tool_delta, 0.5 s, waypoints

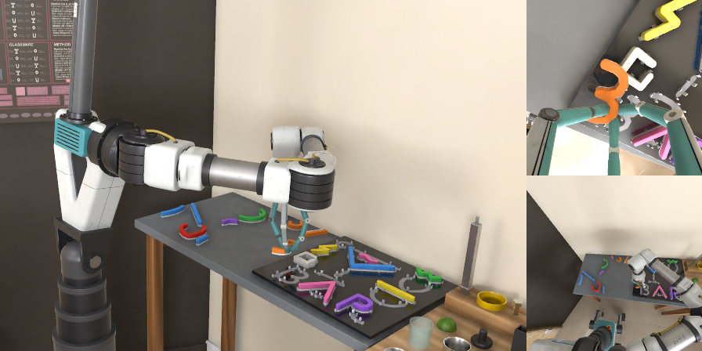R 103 759 1620, 8 98 -20, 73 -20 -65, 10, tips 0 -13 199, 9 5 199, -9 5 198. Base. Camera 833, 2 32 95, 100 -5 0

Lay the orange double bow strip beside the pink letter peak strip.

R456561535497494525490t500516494i490490495m508490496 B500500500
